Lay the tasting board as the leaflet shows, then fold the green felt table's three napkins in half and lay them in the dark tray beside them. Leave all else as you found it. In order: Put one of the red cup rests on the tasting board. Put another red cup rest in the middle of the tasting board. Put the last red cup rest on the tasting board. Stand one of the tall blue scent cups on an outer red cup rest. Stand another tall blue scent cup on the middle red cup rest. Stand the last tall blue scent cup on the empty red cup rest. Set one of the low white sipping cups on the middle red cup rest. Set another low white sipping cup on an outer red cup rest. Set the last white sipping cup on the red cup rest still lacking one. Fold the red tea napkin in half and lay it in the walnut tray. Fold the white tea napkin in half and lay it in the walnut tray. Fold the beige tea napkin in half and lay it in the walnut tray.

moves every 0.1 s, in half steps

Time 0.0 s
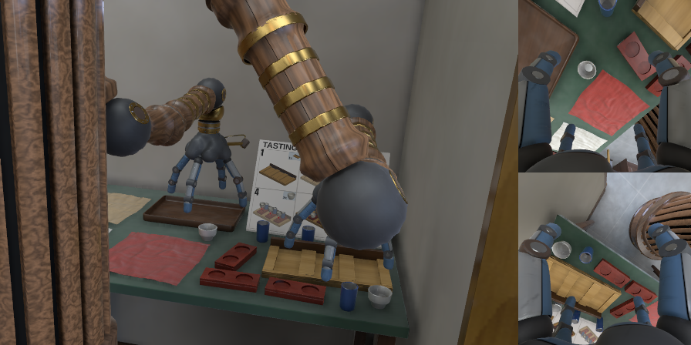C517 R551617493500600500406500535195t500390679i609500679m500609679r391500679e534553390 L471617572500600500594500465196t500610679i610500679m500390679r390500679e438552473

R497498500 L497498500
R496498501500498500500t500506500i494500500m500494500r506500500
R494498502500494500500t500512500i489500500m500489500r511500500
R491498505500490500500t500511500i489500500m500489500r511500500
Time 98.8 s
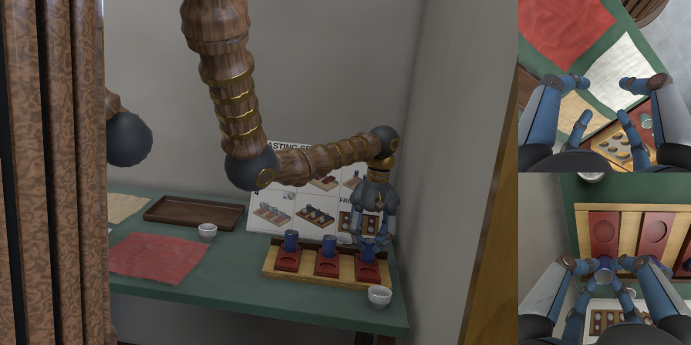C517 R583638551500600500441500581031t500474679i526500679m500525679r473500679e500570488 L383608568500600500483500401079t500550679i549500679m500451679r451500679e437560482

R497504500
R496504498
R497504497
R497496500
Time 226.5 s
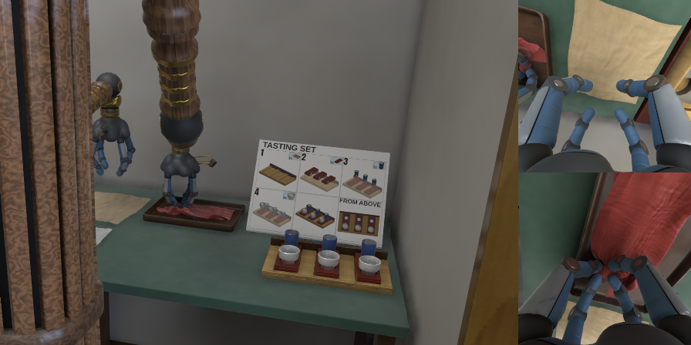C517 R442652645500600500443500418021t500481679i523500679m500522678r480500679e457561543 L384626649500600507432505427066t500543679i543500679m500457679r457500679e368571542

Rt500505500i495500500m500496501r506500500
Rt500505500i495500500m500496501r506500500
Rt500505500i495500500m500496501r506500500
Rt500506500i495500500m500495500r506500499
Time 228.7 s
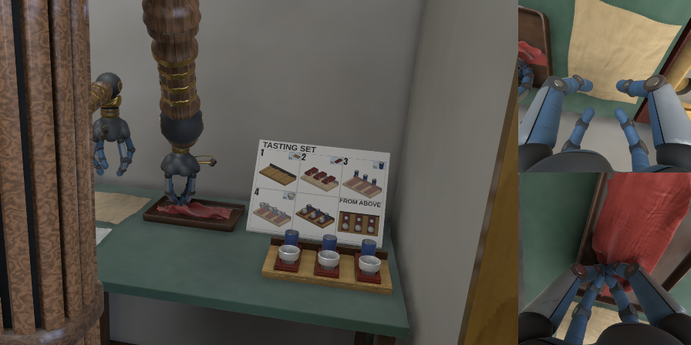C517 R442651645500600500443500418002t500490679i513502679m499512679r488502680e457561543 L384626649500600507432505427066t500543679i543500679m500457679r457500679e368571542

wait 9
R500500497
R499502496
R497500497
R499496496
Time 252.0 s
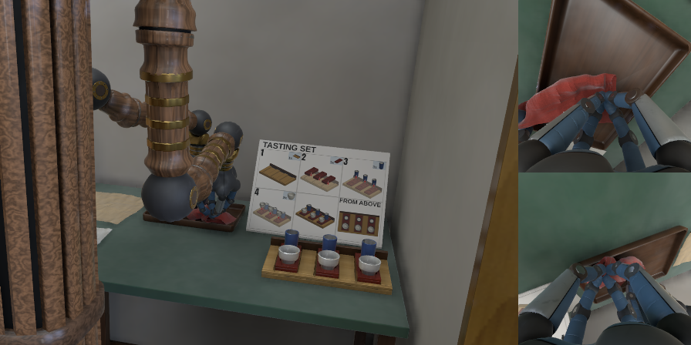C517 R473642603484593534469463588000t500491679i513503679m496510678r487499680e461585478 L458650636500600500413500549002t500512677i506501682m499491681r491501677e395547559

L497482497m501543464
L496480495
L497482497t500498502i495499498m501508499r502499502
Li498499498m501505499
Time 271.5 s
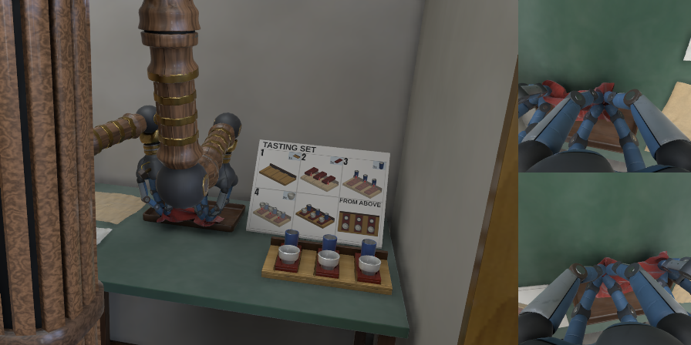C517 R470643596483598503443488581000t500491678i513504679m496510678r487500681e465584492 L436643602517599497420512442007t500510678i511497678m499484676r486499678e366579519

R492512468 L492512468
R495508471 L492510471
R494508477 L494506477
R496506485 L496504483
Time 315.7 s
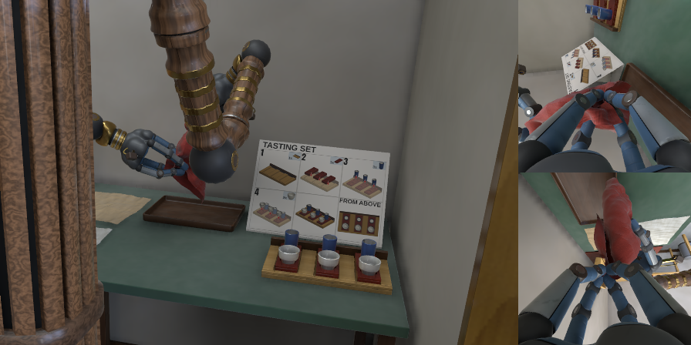C517 R458575616440577522425455452000t500491679i513503679m496510678r487501680e479576514 L448608602590542513480564426005t500511681i513499683m499486681r488501682e340585499

Lr511499498
Lt500488492i475501489m501520489r520500487
Lt500478485i460501478m501534477r534501473
Lt500471478i449500465m501544466r544501461
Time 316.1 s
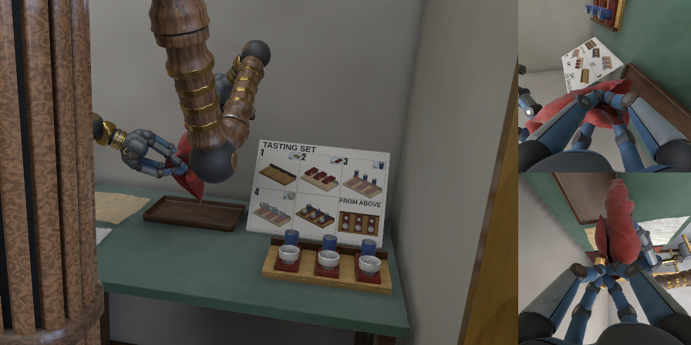C517 R458575616440577522425455452000t500491679i513503679m496510678r487501680e479576514 L448608602590542513481564426000t500508679i510501683m499489680r490499682e340585499

hold
Li451499463r544501463
hold
hold
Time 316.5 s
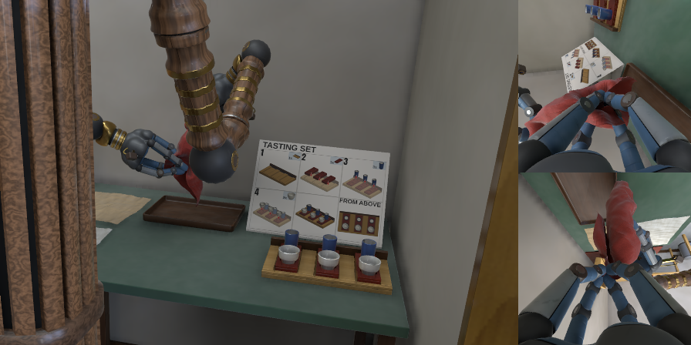C517 R458575616440577522425455452000t500491679i513503679m496510678r487501680e479576514 L448608602590542513481564426000t500508679i510501683m499489680r490499681e340585499

hold
hold
hold
hold
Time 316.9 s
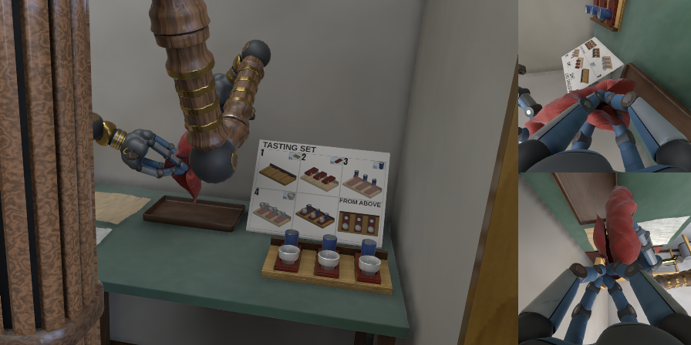C517 R458575616440577522425455452000t500491679i513503679m496510678r487501680e479576514 L448608602590542513481564426000t500508679i510501683m499489680r490499681e340585499

hold
hold
hold
hold
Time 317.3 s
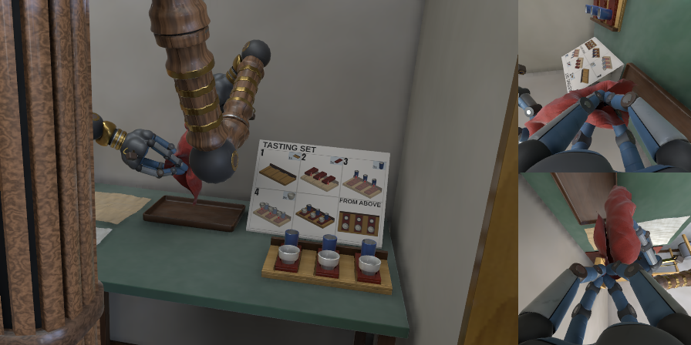C517 R458575616440577522425455452000t500491679i513503679m496510678r487501680e479576514 L448608602590542513481564426000t500508679i510501683m499489680r490499681e340585499

hold
hold
hold
hold
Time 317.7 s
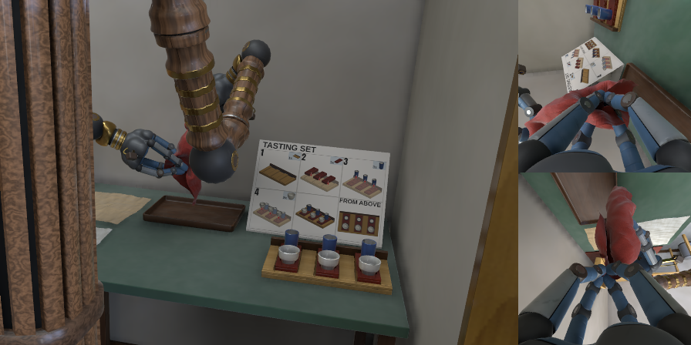C517 R458575616440577522425455452000t500491679i513503679m496510678r487501680e479576514 L448608602590542513481564426000t500508679i510501683m499489680r490499681e340585499

hold
hold
hold
hold
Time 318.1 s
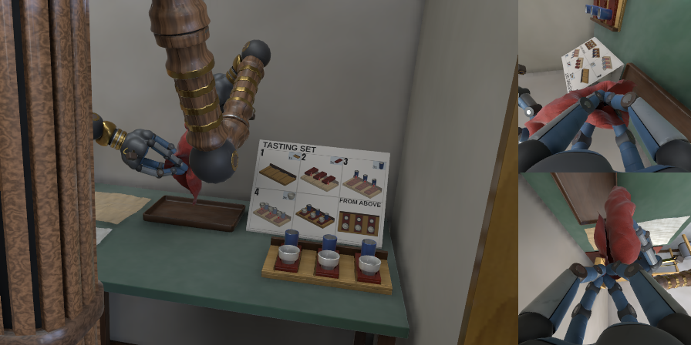C517 R458575616440577522425455452000t500491679i513503679m496510678r487501680e479576514 L448608602590542513481564426000t500508679i510501683m499489680r490499681e340585499

hold
hold
hold
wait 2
R500498500499504498500 L497498500500500503500
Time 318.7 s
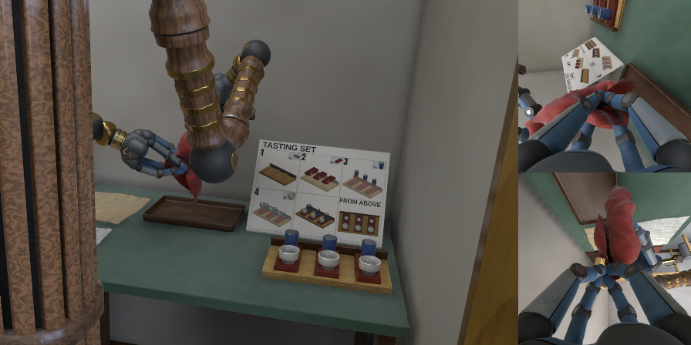C517 R458575616440577522425455452000t500491679i513503679m496510678r487501680e479576514 L448608602590542513480564426000t500508679i510501683m499489680r490499681e340585499

R503498500497506500500 L497498503502502506500
R504500502497510500500 L495498507502502509500
R508500504496514498500 L493498508503502510500
R508500504495516497500 L493496511503502513500
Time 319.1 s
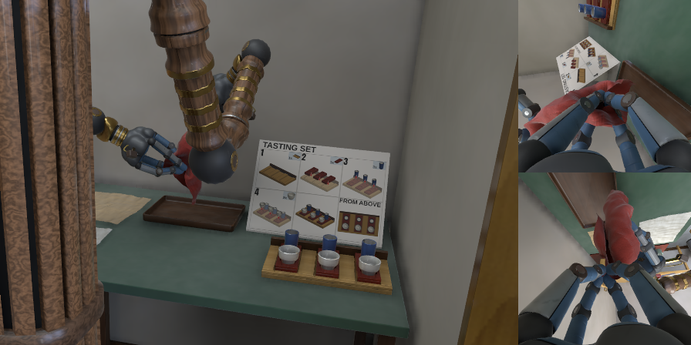C517 R459576617443578525420454461000t500491679i513503679m496510678r487501680e479576514 L447608603587548512475564427000t500508679i510501683m499489680r490499681e341585500

R509500505493518498500 L493494513504502515500
R509502505493520498500 L491494515504502515500
R512502506493522498500 L490494513504502517500
R512502506493522498500 L490492513504502517500
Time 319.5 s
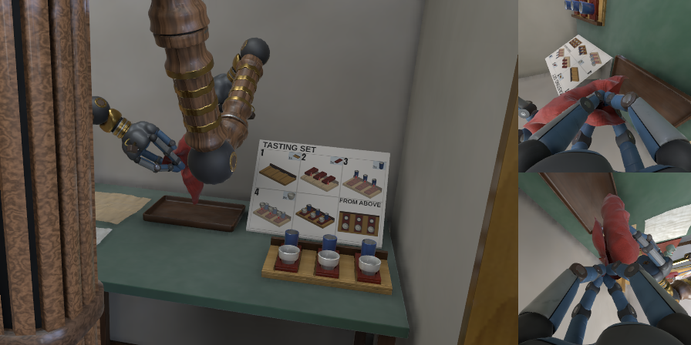C517 R462576619448580529415453476000t500491678i513503679m496510678r487500680e479576513 L445607607581558512466562429000t500508679i510501683m499489680r490499681e345585504

R511502504493520498500 L491494515505502516500
R511504504492520496500 L491494515504502515500
R511504504492522496500 L491492515503502516500
R511504504495520497500 L491492515504502517500
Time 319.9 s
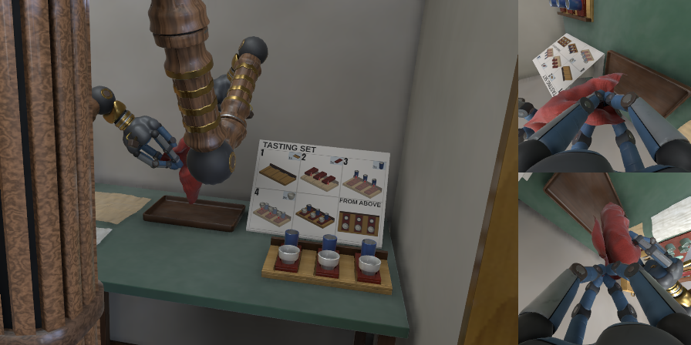C517 R465578621454583532411454493000t500491678i513503679m496510678r487500680e478576513 L443606611574566513458560431000t500508679i510501683m499489680r490499681e348584508

R512506503495520497500 L491490515505502516500
R512506503493522498500 L490490516505502516500i451499462
R511506504493522498500 L491488517503500516500
R511508504493520498500 L491488517503500516500
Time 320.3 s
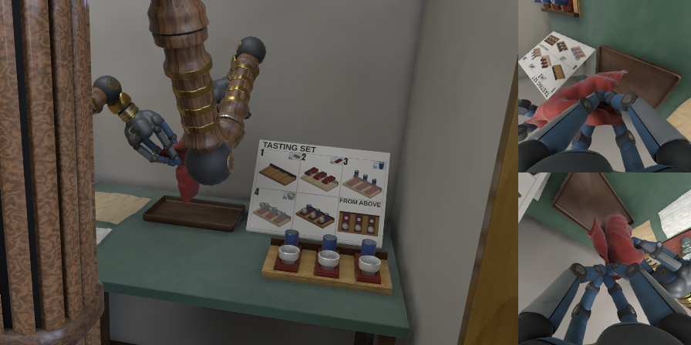C517 R469580622461585535411456509000t500491678i513503679m496510678r487500680e477577513 L441605614565574514451556433000t500508679i510501683m499489680r490499681e353583513

R511508504493520498500 L491488517504502517500
R510508502493520498500 L491488517505502516500
R510508502492520496500 L493488516505502516500
R510510502492522496500 L493488516504502517500e533490525
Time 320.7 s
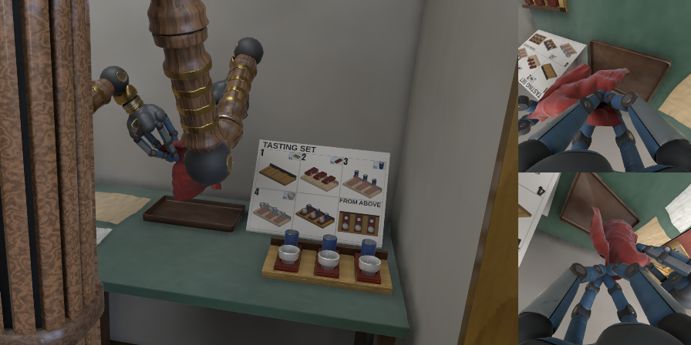C517 R472582623468588535413458525000t500491678i513503679m496510678r487500680e477577513 L439603619556581516443552436000t500508679i510501683m499489680r490499681e357581518

R508510501495522497500 L494486518503502516500
R508510501495520497500 L495486517503502516500
R507510502493520498500 L495484517505502516500
R505510503493522498500 L495484517505502516500
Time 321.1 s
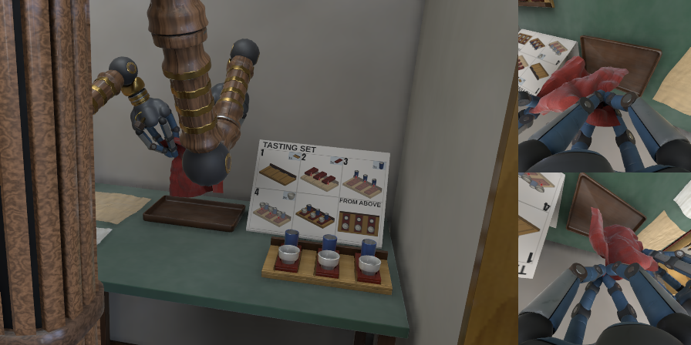C517 R474585624475590535417461541000t500491678i513504679m496510678r487500680e476577513 L438600623546587517436546439000t500508679i510501683m499489680r490499681e363579523

R505510503493522498500 L495486517504502515500
R505510503493520498500 L495486517503502516500
R505510503493520498500 L498486517504502517500
R503510503493520498500 L498486517505502516500
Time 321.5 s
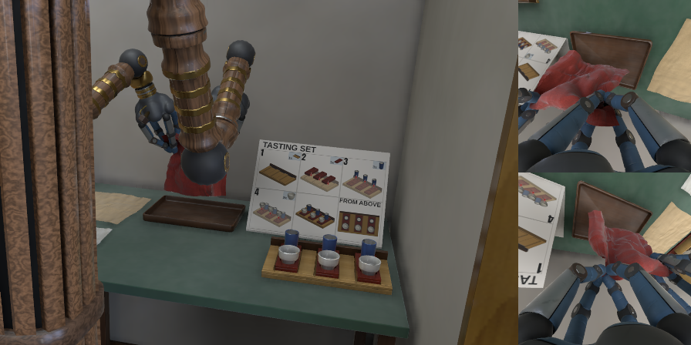C517 R476588625481592534424465555000t500491678i513504679m496510678r487500680e475577513 L438598627536591519430540441000t500508679i510501683m499489680r490499681e368576529

R503512503492522496500 L498486517505502516500
R503510503492522496500 L498486517504502517500
R501510504493520498500 L500486516504500515500
R501510504493520498500 L500486516504500515500
